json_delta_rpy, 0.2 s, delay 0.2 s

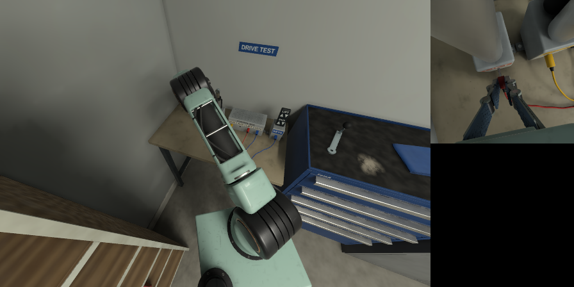R 716 97 57, 22 -16 -96, -54 -84 1, 14. Camera -8 121 713, 60 -12 -79, -20 -98 0

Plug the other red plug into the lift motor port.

{"arm": {"position": {"x": 9.2, "y": -5.6, "z": -0.6}, "grip": 0.00}}
